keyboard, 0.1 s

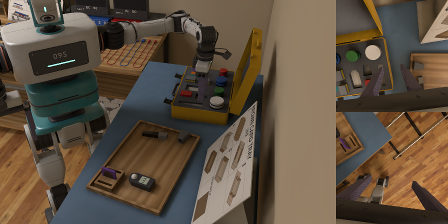R -489 715 790, 0 100 0, -88 0 -48, 128. L 142 775 1153, 0 100 1, -25 1 -97, 53. Base. Camera 934, 0 60 80, 100 0 0

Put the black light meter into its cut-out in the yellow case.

L> a15 s23 e1
